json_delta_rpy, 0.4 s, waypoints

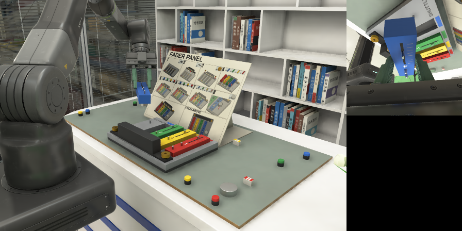R 521 249 185, -32 -44 -84, 86 -52 -5, 39. Base. Camera -123 -640 465, 63 70 -34, 74 -67 -1

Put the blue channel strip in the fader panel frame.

{"arm": {"position": {"x": -5.6, "y": -62.6, "z": 0.1}, "rotation": {"roll": 1.2, "pitch": 0.9, "yaw": -45.4}, "grip": 0.00}}
